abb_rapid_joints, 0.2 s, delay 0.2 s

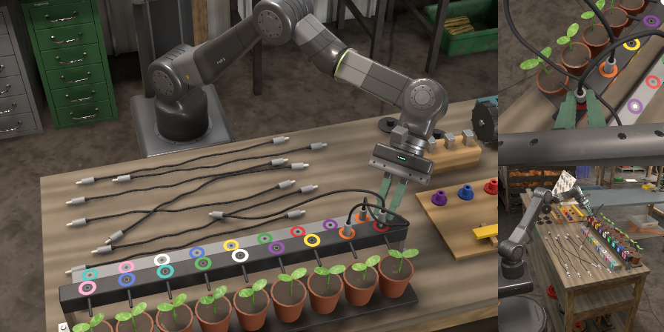R joints -38 56 39 -43 82 88, 736 282 136, 47 -48 -74, -71 -71 0, 13. Torso joints 279. Base. Camera 1504 -178 1056, -71 18 -68, 26 97 -1
MoveAbsJ [-38.2,55.9,39.2,-42.5,81.7,88.4], vmax, fine, tool0;
g_MoveTo 13.3;
Set_torso [278.7];
Set_base [0.0,0.0,0.0];

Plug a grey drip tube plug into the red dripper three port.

MoveAbsJ [-38.0,57.1,40.1,-41.8,80.3,89.7], vmax, fine, tool0;
g_MoveTo 0.4;
Set_base [-0.1,-0.1,0.0];
